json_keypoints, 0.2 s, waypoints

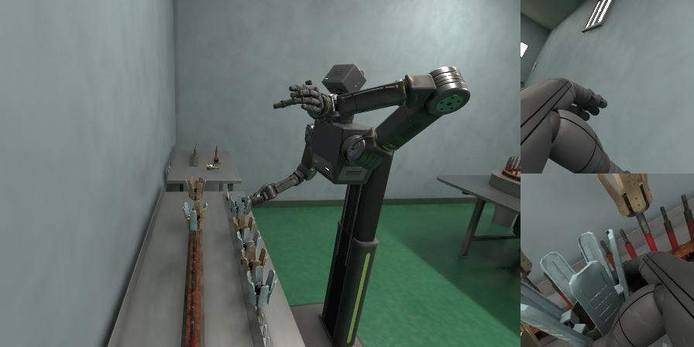R 442 -158 167, 46 81 -36, 87 -50 -1, 65, tips 12 1 105, 18 78 105, 4 78 105, -11 77 102, -23 75 91. L 448 420 731, 98 16 -15, 9 -91 -40, 81, tips 13 10 103, 18 -89 104, 3 -90 105, -11 -90 102, -24 -88 86. Base. Camera 643 1047 757, -22 -93 -31, -98 21 7
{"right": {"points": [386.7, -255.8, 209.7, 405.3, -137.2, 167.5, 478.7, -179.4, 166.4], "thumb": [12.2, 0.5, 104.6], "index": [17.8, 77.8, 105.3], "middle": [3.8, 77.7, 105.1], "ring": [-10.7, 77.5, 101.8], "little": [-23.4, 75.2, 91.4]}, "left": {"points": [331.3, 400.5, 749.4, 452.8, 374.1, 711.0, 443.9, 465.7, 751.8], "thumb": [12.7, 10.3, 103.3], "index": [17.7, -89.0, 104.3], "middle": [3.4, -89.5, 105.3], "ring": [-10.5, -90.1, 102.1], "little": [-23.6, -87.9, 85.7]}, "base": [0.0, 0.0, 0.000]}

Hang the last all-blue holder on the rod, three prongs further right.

{"right": {"points": [386.4, -255.8, 169.8, 411.4, -140.9, 127.4, 472.0, -175.6, 126.5], "thumb": [13.4, 32.6, 101.6], "index": [17.8, 61.5, 105.3], "middle": [4.3, 67.9, 105.0], "ring": [-10.7, 70.7, 101.9]}, "left": {"points": [331.0, 400.4, 749.4, 452.5, 374.0, 711.2, 443.6, 465.6, 751.9]}, "base": [0.0, -0.7, 0.000]}
